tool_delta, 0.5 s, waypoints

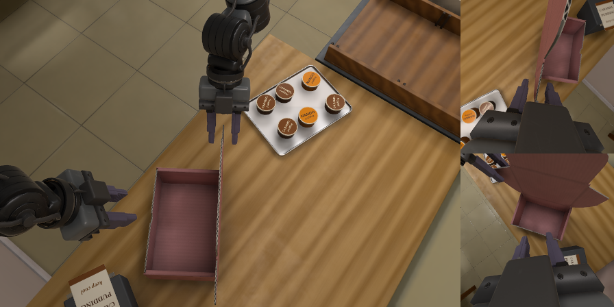R -170 659 191, 44 87 21, 43 0 -90, 36. L 1 732 366, -2 87 -49, -100 0 4, 36. Base. Camera 1721, 2 91 41, 100 -2 0

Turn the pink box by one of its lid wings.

R500500500 L500500500500500500464 B500500500
